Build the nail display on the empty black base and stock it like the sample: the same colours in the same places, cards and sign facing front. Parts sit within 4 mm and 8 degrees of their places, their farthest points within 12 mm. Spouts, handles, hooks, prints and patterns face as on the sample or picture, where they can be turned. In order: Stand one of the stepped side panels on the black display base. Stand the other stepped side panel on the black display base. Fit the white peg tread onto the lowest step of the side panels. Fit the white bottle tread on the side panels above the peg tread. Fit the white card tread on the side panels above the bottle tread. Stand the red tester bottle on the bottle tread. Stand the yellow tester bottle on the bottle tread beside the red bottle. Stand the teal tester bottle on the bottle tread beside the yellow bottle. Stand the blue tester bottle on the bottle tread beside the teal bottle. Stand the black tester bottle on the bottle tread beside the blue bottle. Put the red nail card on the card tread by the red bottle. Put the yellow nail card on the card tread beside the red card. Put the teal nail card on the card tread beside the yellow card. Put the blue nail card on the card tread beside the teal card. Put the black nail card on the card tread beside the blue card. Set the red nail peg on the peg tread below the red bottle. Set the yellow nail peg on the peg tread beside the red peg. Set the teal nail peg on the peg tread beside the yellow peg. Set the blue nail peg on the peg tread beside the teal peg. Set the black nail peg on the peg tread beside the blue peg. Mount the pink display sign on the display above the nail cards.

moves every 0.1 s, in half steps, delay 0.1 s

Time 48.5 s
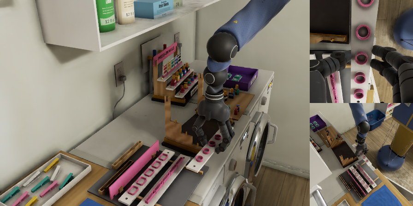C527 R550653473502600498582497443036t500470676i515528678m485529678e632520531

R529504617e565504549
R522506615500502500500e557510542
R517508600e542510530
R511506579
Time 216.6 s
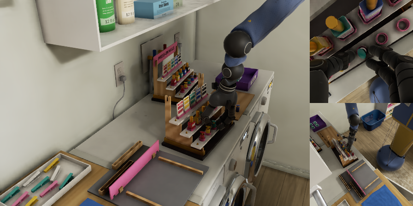C527 R557657506486597520595508529024t500476677i515522678m485521678e648522543

R501492498
R501484498
R503470499
R506454502500498500500t500499500i500501500m500501500
R515450518500494500500i500502500m500502500
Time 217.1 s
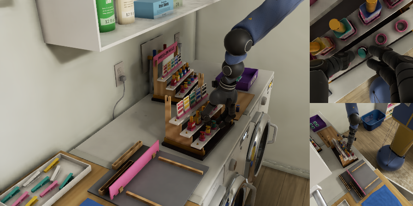C527 R557654507486597520595508529024t500476677i515522678m485522678e649521543

R529456538499488497500
R547466564497478497500i500501500e586486538
R564474587497472497500e614494548
R573484602497468497500e625502548
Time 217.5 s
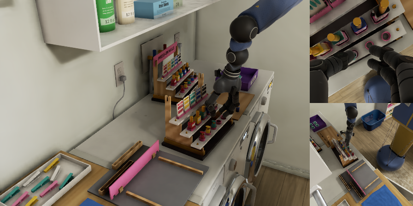C527 R565645517485597517591508541026t500475677i515524678m485524678e668516550

R578498606497466497500
R577512605498466495500
R575528604498466495500
R570540600498466495500e599558532
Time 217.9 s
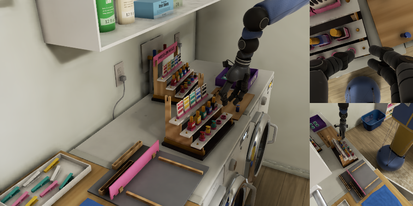C527 R581646540484598510578507562027t500475677i515524678m485524678e693520559

R567550595498466495500e588566528
R560552580500470496500e569568521
R547546562501476498500e550562514
R530530539501484498500
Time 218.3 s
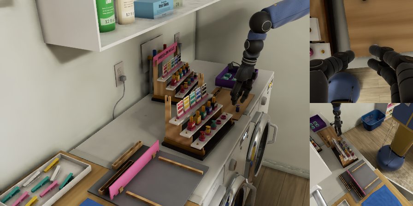C527 R594657559485599505562506578027t500475677i515524678m485524678e709533563

R517514519501492498500
R505502504
hold
hold
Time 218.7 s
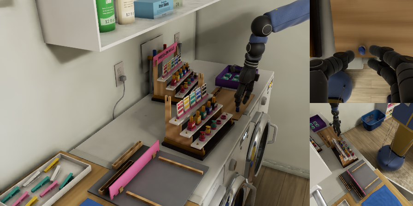C527 R597661563485599504558506581027t500475677i515524678m485524678e711535563

R501504498500496500500
R501512498
R501520496
R501522496502498501500
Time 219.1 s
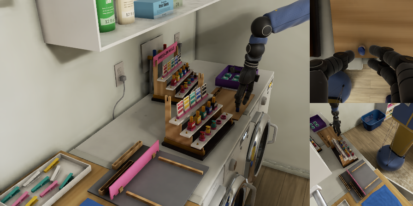C527 R597662563485599503556506582027t500475677i515524678m485524678e711535564

R501522498
R501518496t500505500i500496500m500495500e503524503
R501510496t500506500i500495500
R501504498t500506500i500495500m500495500
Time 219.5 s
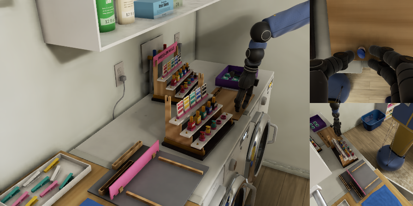C527 R597667563485599504556505583025t500476677i515523678m485523678e710539564

Rt500506500i500495500m500494500
R501500496t500506500i500495500m500495500
Rt500506500i500495500m500494500
R501500498t500501500i500499500m500494500
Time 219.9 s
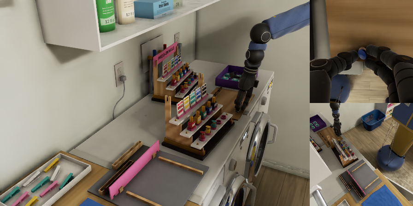C527 R597668563485599504556505583011t500483677i515518678m485517678e710540564

Rt500500499m500494500
Ri500500499m500494500
Rt500503499i500498499m500499499
Rt500506499i500496499m500499499
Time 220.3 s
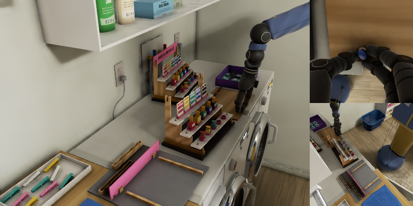C527 R597669563485599504556505583007t500484677i515517678m485509678e710540564

R501496496
R501490496t500504499
R500482496
R495474492500504500500
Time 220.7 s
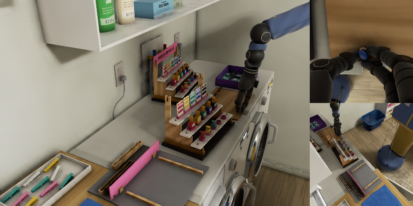C527 R597668563485599504556505583005t500486677i515518679m485509678e710540564

R489468483500510500500
R475456463500518500500
R461444443502526501500
R447438423503534499500
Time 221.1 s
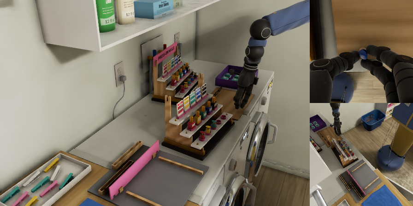C527 R594661558485599505563506577005t500486677i515518679m485509678e706536563

R438438409501540498500e410468484
R428450399501544498500e393468478
R428464395503544499500e384476472
R428484395503542499500e379492468
